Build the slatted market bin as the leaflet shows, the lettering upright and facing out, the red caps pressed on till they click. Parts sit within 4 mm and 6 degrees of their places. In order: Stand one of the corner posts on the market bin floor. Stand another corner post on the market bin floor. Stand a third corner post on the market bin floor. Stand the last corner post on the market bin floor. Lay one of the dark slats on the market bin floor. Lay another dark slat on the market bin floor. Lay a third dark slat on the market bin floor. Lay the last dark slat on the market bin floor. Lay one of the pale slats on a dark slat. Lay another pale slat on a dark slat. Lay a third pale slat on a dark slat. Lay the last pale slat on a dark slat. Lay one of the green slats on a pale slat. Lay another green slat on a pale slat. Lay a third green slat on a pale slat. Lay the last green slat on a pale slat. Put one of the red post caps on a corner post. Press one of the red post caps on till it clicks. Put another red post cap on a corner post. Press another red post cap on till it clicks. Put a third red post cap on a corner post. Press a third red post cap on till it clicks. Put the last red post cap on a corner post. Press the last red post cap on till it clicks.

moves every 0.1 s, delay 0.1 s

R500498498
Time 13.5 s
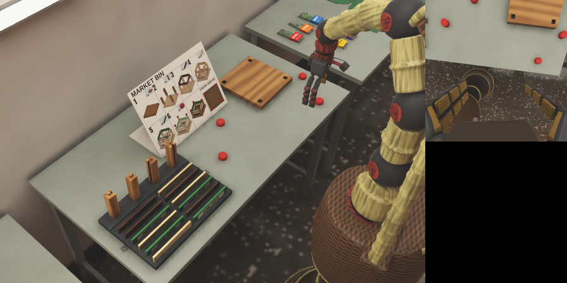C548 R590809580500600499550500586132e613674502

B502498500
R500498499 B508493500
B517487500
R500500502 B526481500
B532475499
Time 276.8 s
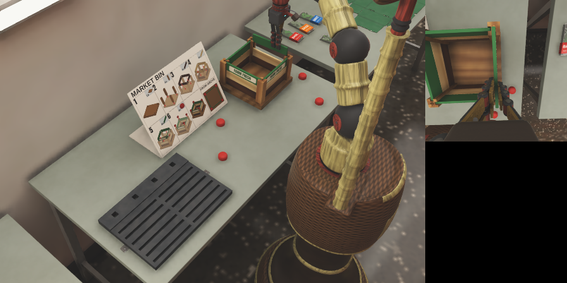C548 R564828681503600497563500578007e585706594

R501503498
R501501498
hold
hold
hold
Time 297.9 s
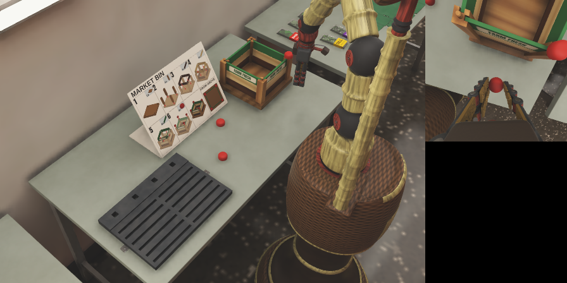C548 R580834634501600500533499595035e594685565

R449469496499504501500
R448472496499503501500
R449476497499503501500
R454485496500503501500
R461495497500503501500
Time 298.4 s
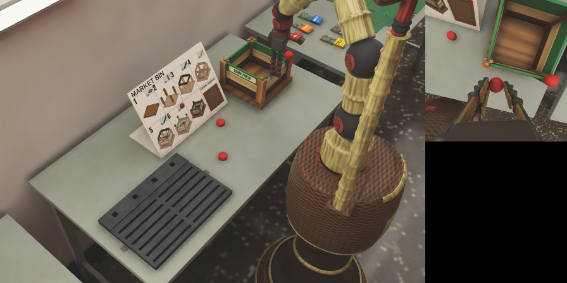C548 R552820633501600500539500592035e585682560

R475507497
R487513499500501501500
R496513498
R500508498
R501503498
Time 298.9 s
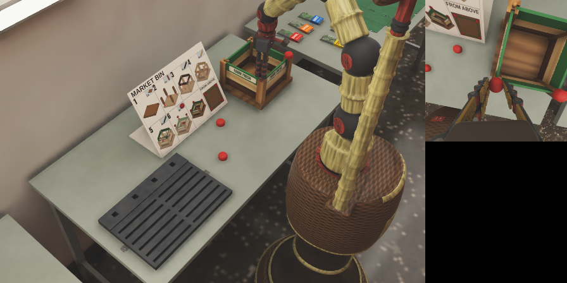C548 R545826632500600500541500591035e580685563

hold
hold
hold
hold
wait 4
R501501499
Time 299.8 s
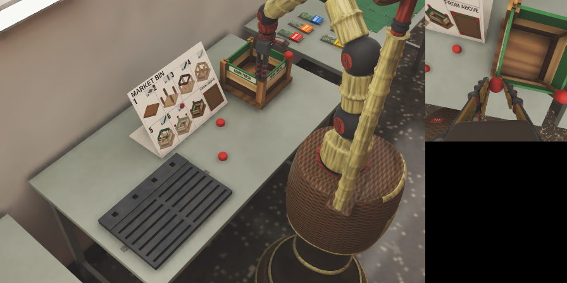C548 R545826632500600500541500591035e580686563

R501504499
R501505499
R501505499
R501504498
R500504498
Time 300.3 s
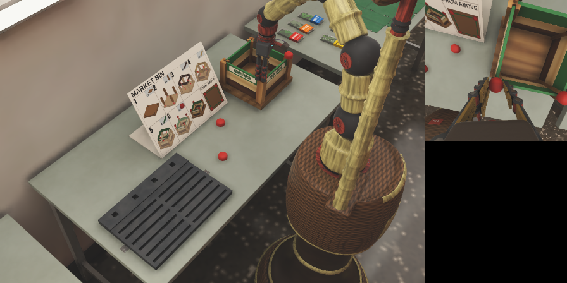C548 R546829632500600500541500591035e580687565

R500502499
hold
hold
hold
R500498498501500500511
hold
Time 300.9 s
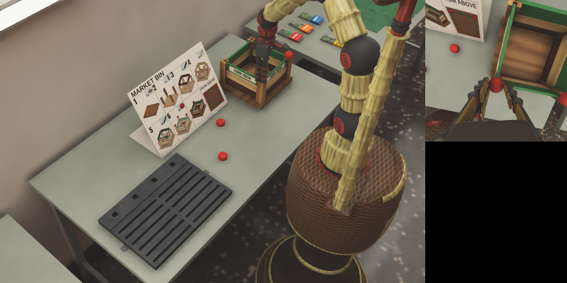C548 R546830632500600500541500591035e579687565

hold
hold
hold
hold
R501495499
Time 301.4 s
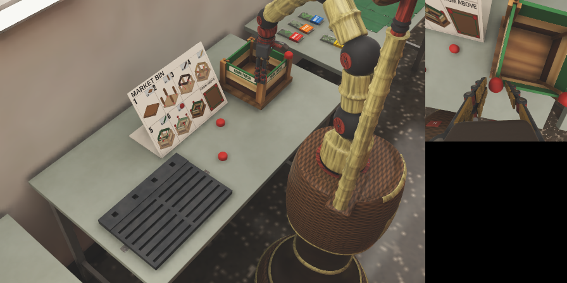C548 R545830632500600500541499591046e579687565

R501489498
R501485498
R500485498
R500489499
R500494499
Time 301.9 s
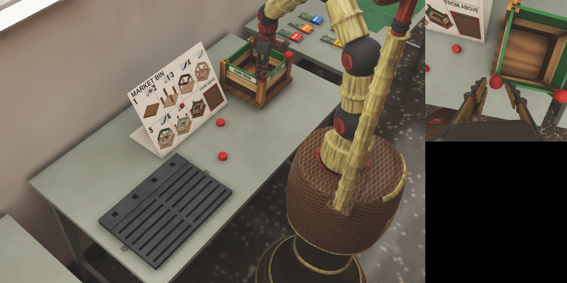C548 R545825632500600501541499591046e581685562

hold
hold
R501498498500500500460
R501498498500500500460
R500498498500500501460
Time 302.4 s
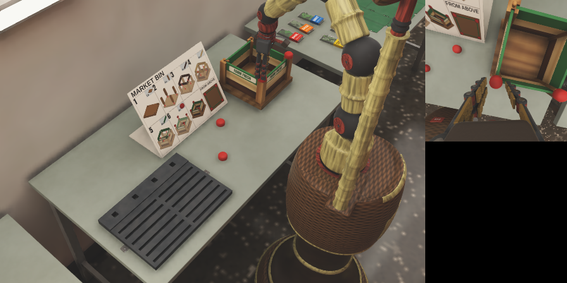C548 R546825632500600500541500591047e581685562

hold
R500499499500500500500
R501499499500500500460
hold
R501498498500500500500
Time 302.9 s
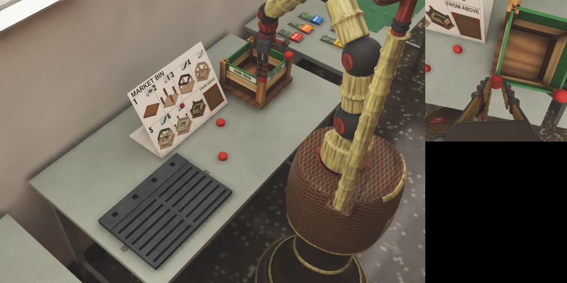C548 R545825632500600500541500591012e581685562

hold
hold
R500498499
hold
R500500499
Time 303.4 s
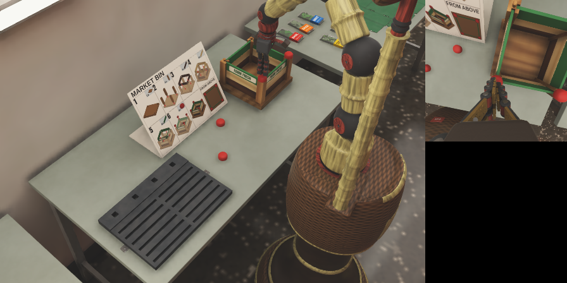C548 R545825632500600500541500591000e581685562

R500504499
R501507498
R501505498
R501502498
R500500499
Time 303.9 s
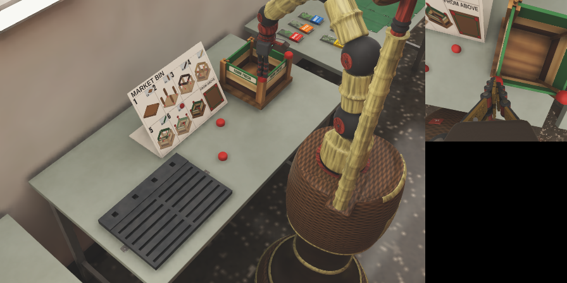C548 R546828632500600500541500591000e580686563

R500501498
R500502498
R501504498
R501507498
R501510497
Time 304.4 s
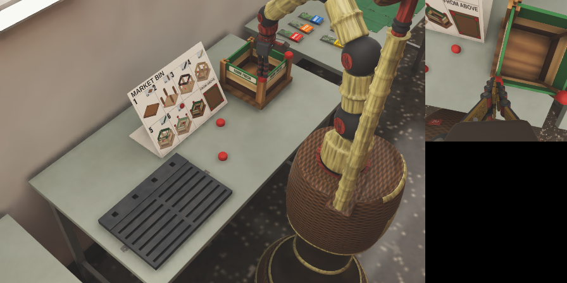C548 R546828632500600500541500591000e580686564

R502514496
R502517496
R502520495
R502522495
hold
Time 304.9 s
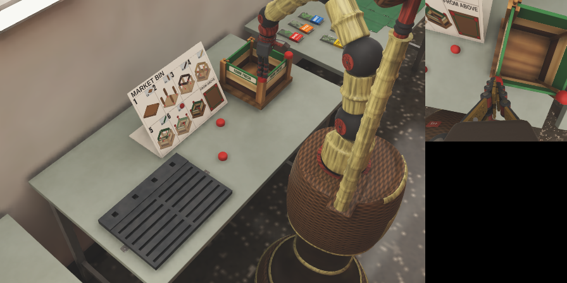C548 R546828632499600502541499591000e580687564

hold
R502513497
R501503498
R500491499
R499479498
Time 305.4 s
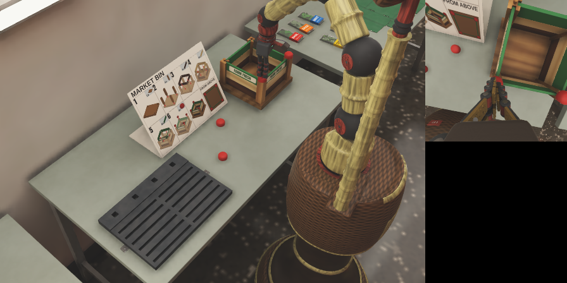C548 R545827633500600500541500591000e580686564

R495470494500501500500
R489472488500503500540
R477489481500506500540
R466505478500508500540
R461520474500509500540
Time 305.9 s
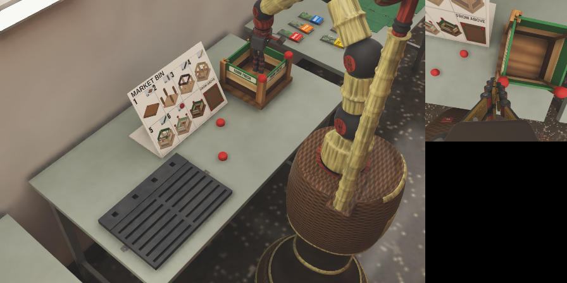C548 R537820626500600500547500588000e578683558

R459525474500510501540
R461528472500510501540
R462529473500509501540
R463531474500509501540
R464533475500509501537
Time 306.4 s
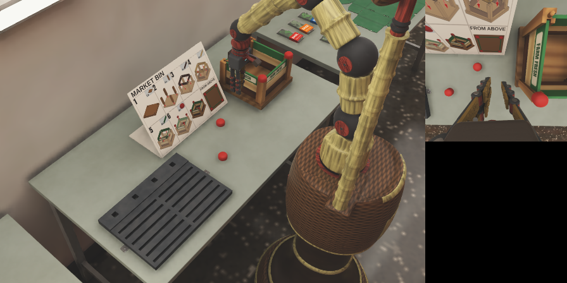C548 R514837612501600501563499578039e565690558

R467533478500508501500
R473532481500506501500
R480532486500505501500
R485532490500504501500
R492527494
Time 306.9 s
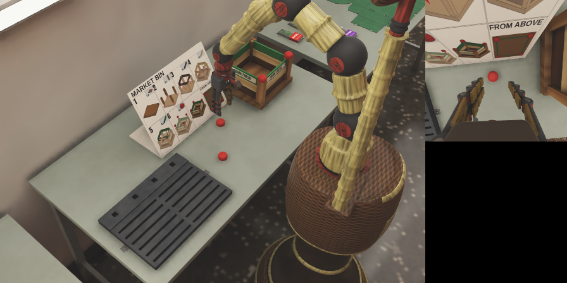C548 R503852604501600500570499571063e551700560

R497520498
R500513499
R501509499500500501500
hold
R501500500
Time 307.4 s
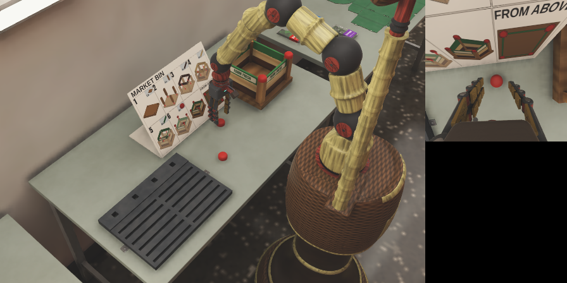C548 R502860604500600500570500571063e548705563

hold
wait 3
R502499500
hold
hold
hold
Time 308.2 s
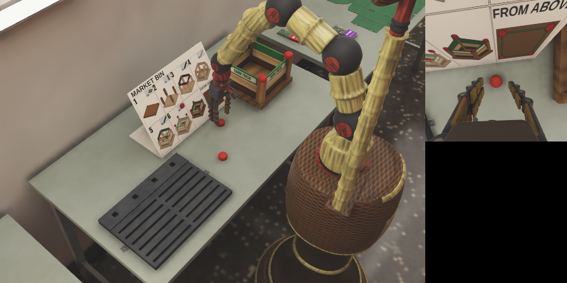C548 R502860604500600500570500571063e549705563

R501507500
R502516500
R503520499
R501515500500500500461
R501508500
hold
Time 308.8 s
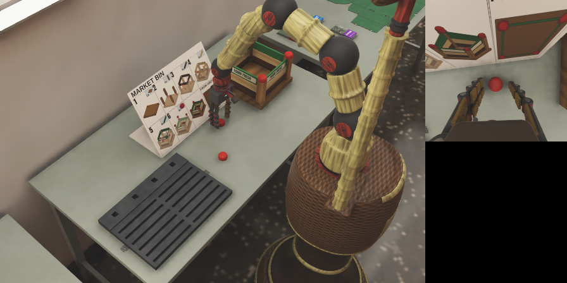C548 R502868604500600500570500571063e546711566

R501498499
hold
hold
hold
hold
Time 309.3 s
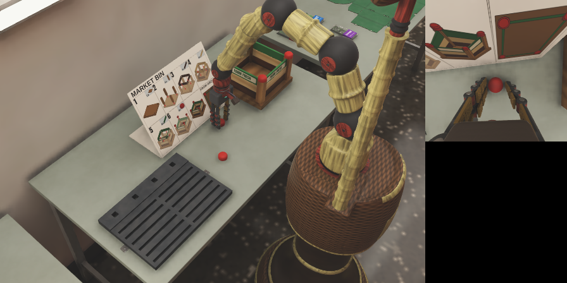C548 R503868604500600500570500571038e546710565

hold
hold
hold
hold
R501496500
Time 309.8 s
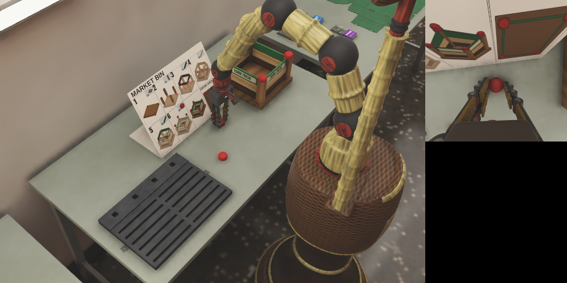C548 R503868604500600500570500571036e546710565

R501486500
R501473501500501501500
R502460509500506500500
R503453518499511500500
R503452530499517500500
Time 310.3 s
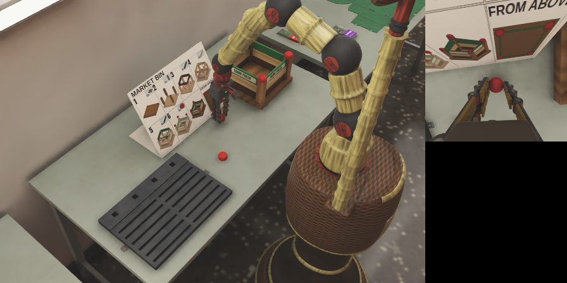C548 R503854608500600500576500565036e552702563

R503455537500521500500
R504458542500524499500
R504460543500525500500
R505461544500526500500
R505462545500527500500
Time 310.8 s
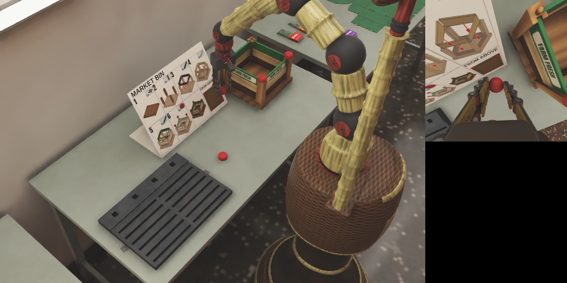C548 R504835626499600500594501534036e558697567

R505463545500527500500
R504464545500527500500
R505466546501527500500
R505469546501527500500
R504479542501525500500
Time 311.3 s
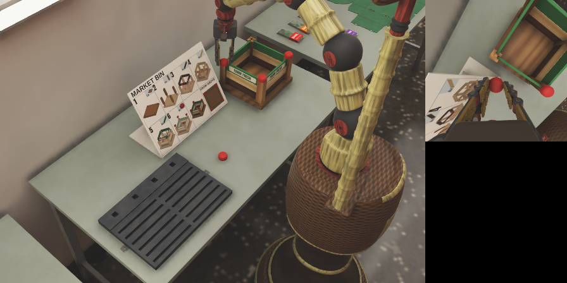C548 R506817651499600500599501486036e561699576

R503491535500522500500
R502510522500514500500
R501523511501507500500
R501527502
R500522498
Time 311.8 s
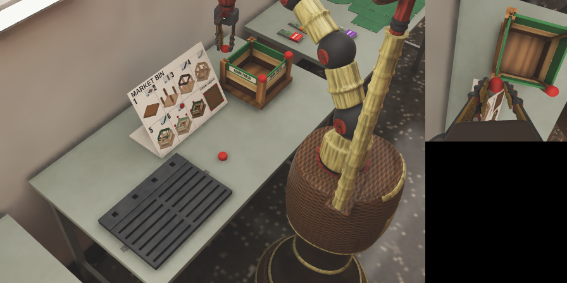C548 R507822664500600499591500459036e559707584

R500514497
R501509498500500500500
R501503499
hold
R500498498
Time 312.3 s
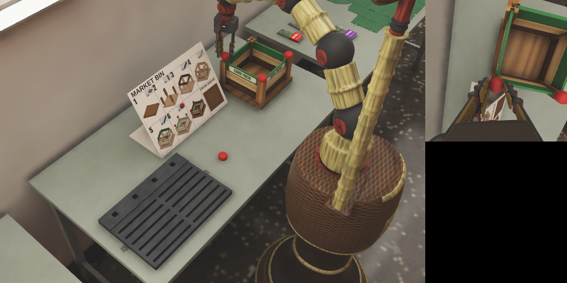C548 R507827664500600500591500459036e559709585

hold
hold
hold
R500498498
hold
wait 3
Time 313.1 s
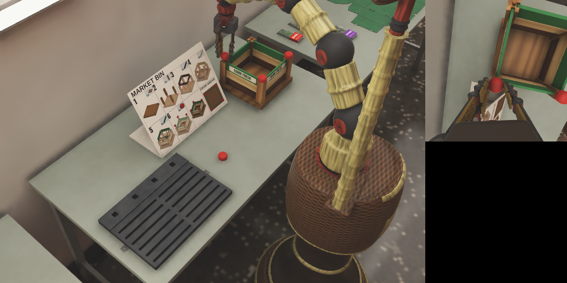C548 R507827664500600500591500459036e559709585

R501498498
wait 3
R500500498
R500503498
R500505498
R500504498
R500504498500500500500
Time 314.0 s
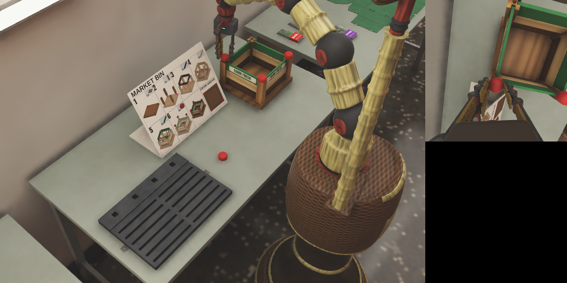C548 R507829664500600499591500459036e558710585

R500503498
R501502499
hold
hold
R500498498
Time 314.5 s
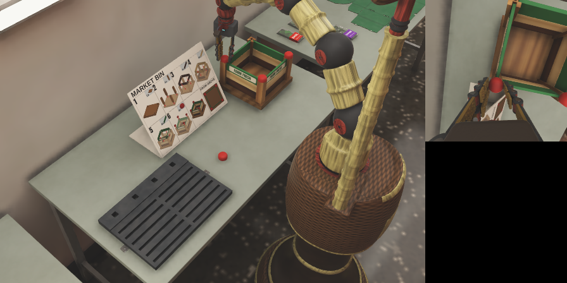C548 R507830664500600499591500459036e558711586

R500498498500500500510
hold
hold
hold
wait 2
R501497498
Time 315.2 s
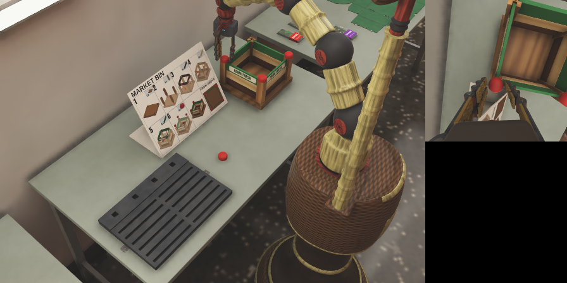C548 R507830664500600499591500459046e558711586

R501492498
R501486499501500500500
R500483499
R500485498
hold
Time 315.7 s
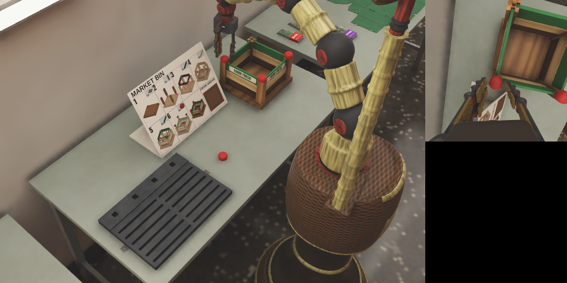C548 R507825664500600500591500459046e559708584

R501496499
hold
R501498499500500500460
R500498498500500500460
R500498498500500500460
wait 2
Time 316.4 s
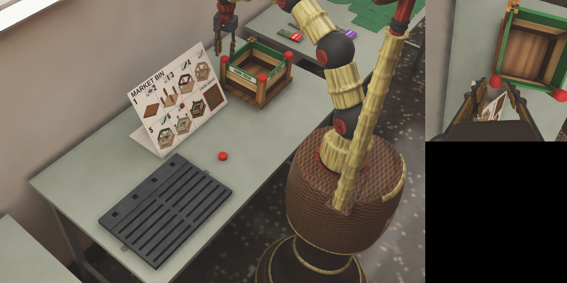C548 R507825664500600500591500459046e559708584

hold
R501498498
hold
R501498498501500500460
hold
R500498498500500500500
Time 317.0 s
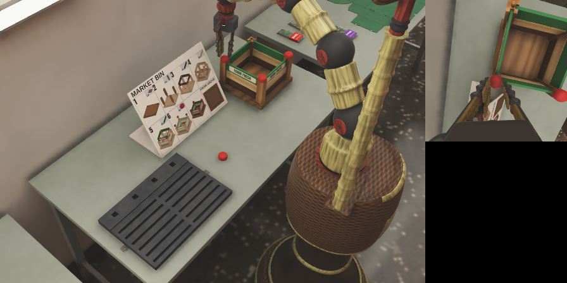C548 R507825664500600500591500459019e559708584

hold
hold
hold
hold
R501502499
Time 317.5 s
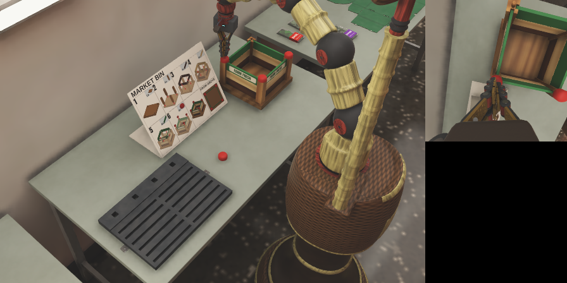C548 R507825664500600500591500459000e559708584

R501506499
R501507498
R500504498
R500501498
R501500498
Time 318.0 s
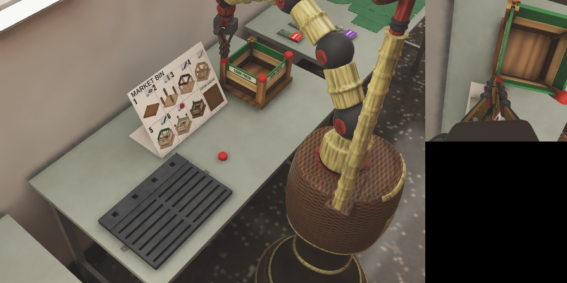C548 R507828664500600500591500459000e558709585

R501501498
R501502498
R501505498
R502509497
R503513497
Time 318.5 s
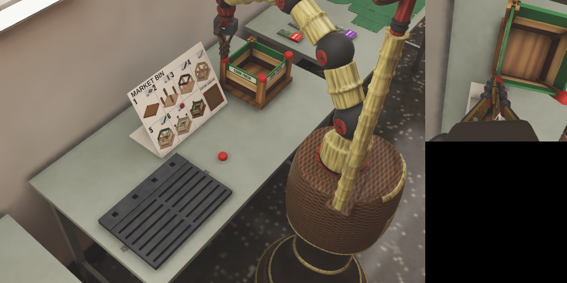C548 R507828664500600501591501459000e558710585

R503518496
R503521495
R504524495
R504525495
hold
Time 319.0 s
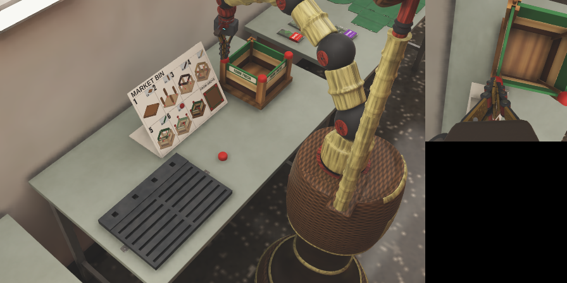C548 R507828664499600502591502459000e558710586

hold
R503516496
R502506497
R501495498
R501482498
